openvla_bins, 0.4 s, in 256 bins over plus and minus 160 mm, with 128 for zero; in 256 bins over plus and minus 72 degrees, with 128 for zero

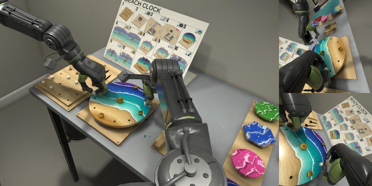R 25 20 722, -6 73 68, -11 -68 73, 9, tips 18 30 106, 18 64 108, 6 43 75, -10 40 66, -22 39 60. L -159 1 740, -7 73 68, -98 -16 7, 1, tips 18 -34 106, 18 -57 108, 6 -44 64, -10 -41 57, -22 -41 52. Base. Camera 571, 6 -73 -68

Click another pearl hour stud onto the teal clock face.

127 128 128 128 128 128 23 128 128 128 128 128 128 128 128 128 128 128 128 128 128 128 128 129 128 128 129 129 1 128 128 128 128 128 128 128 128 128 128 127 128 128 128 128 128 128 128
